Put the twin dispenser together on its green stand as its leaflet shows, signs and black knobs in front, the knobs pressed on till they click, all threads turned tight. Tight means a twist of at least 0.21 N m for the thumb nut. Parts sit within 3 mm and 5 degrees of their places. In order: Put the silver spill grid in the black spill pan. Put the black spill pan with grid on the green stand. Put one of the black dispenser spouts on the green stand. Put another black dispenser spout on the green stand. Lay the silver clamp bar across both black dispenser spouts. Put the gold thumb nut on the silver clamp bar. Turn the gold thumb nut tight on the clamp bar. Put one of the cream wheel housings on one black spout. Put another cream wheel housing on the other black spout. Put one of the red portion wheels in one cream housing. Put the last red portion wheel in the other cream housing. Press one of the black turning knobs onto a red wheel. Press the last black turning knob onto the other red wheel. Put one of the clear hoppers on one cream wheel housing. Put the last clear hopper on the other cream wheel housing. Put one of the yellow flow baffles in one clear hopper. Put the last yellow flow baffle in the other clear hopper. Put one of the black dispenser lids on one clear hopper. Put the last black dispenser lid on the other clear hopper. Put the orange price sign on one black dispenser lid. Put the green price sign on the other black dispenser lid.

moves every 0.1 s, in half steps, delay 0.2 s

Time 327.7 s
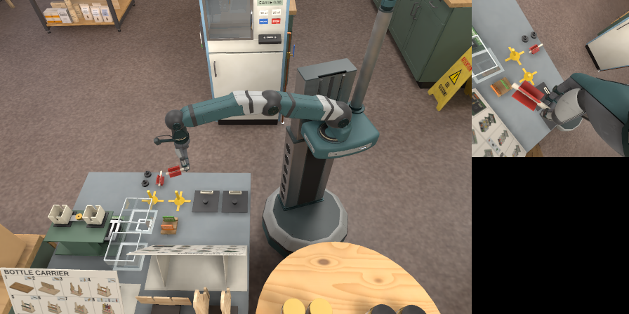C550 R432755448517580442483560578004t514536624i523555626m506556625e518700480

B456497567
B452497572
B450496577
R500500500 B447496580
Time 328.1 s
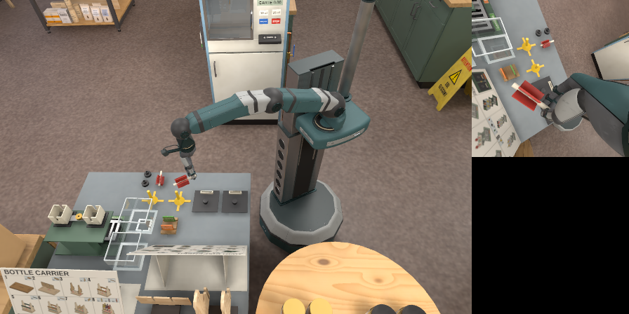C550 R441755437527580446469560574004t514536624i523555626m506556625e519700484

B445496583
B444496584
B444495587
B443495588
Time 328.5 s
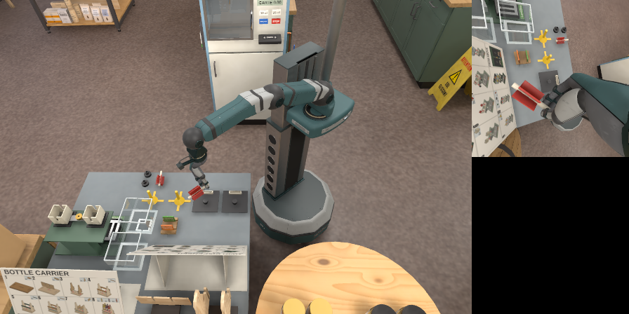C550 R454755426537580453455560566004t514536624i523555626m506556625e520700489

B443495587
B443495585
B444495584
B446495581
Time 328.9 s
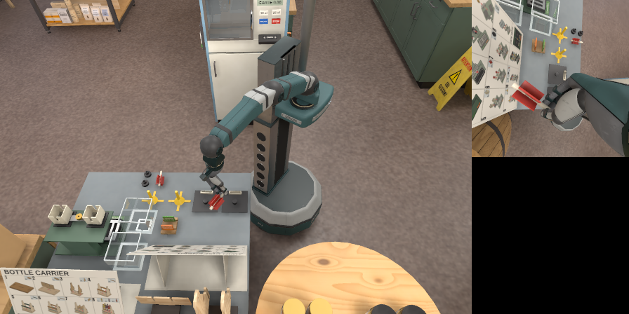C550 R474755417549580465438560550004t514536624i523555626m506556625e520700495

B449496577
B452496573
B455496568
R500500500 B458497564
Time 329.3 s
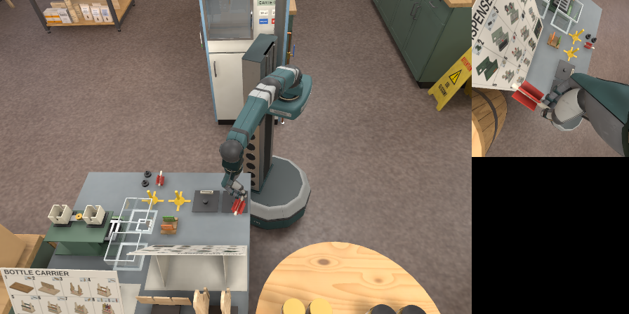C550 R491755413556580478428560535004t514536624i523555626m506556625e519700500

B461497556
B466497551
R500500500 B471498544
R500500500 B475498534
